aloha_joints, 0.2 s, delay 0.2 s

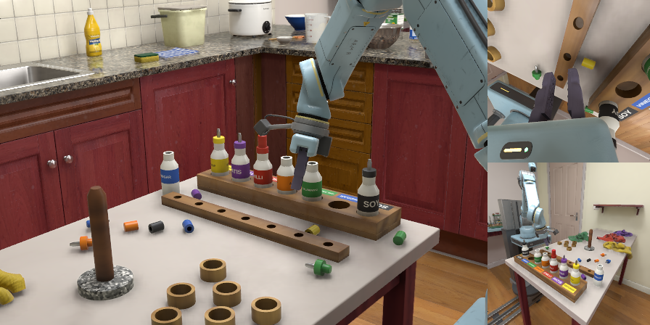R joints 22 37 -3 99 9 63 91, 545 -151 109, 3 35 -94, 50 -82 -29, 19. Torso joints 526. Camera -103 737 506, 63 -71 -31, -76 -65 -3
[0.393, 0.649, -0.048, 1.734, 0.157, 1.099, 1.593, 0.26, 0.526]

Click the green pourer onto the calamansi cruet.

[0.141, 0.609, -0.192, 1.901, 0.025, 0.992, 1.989, 0.26, 0.527]
